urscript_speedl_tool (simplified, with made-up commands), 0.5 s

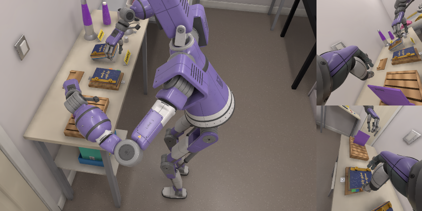R -221 998 1198, -8 99 -10, -64 -13 -76, 60, tips 15 9 124, 24 84 126, 6 85 125, -10 41 66. L -365 956 875, -18 89 42, 36 46 -81, 13, tips 15 -33 124, 24 -61 125, 7 -61 125, -10 -40 66. Base. Camera 2012, 1 77 64, 100 -2 0

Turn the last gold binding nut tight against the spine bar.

right: speedl(in_tool([-0.023, -0.058, -0.043, -0.07, 0.02, -0.04]), a=5)
right: rq_move(95)
right: set_thumb([0.000, 0.000, 0.000])
right: set_index([0.000, 0.000, 0.000])
right: set_middle([0.000, 0.000, 0.000])
right: set_ring([0.000, 0.000, 0.000])
left: speedl(in_tool([0.000, 0.000, 0.000, 0.00, 0.00, 0.00]), a=5)
left: rq_move(220)
left: set_thumb([0.000, 0.000, 0.000])
left: set_index([0.000, 0.000, 0.000])
left: set_middle([0.000, 0.000, 0.000])
left: set_ring([0.000, 0.000, 0.000])
set_base([0.000, 0.000, 0.000])
